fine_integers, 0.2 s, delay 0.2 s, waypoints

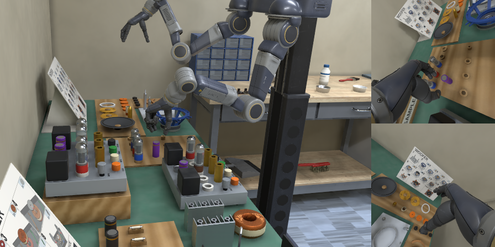R 541 -377 375, 0 0 -100, 100 0 0, 96, tips 15 -12 123, 21 106 124, 4 106 125, -13 107 122, -28 104 102. L 523 211 121, 0 0 -100, -67 74 0, 39, tips 15 -20 124, 24 -73 125, 6 -74 125, -10 -41 66, -22 -39 59. Base. Camera 774 1480 595, -25 -91 -33, -97 25 6
54063,-37669,37483,-22216,-22213,45,9600,1497,-1203,12307,2111,10564,12424,396,10632,12533,-1253,10668,12163,-2814,10435,10223,52321,21121,12054,11335,-29278,-62,3917,1486,-1953,12386,2405,-7348,12516,634,-7392,12523,-966,-4051,6607,-2153,-3920,5944,0,0,0

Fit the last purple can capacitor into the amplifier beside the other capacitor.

54014,-37605,37517,-22222,-22219,35,9600,1492,-1200,12307,2112,10562,12425,393,10631,12533,-1256,10666,12164,-2816,10434,10224,52654,18320,8708,10778,-29483,-14,3828,1497,-1939,12387,2402,-7353,12513,628,-7352,12520,-967,-4052,6621,-2134,-3922,5949,34,-20,5
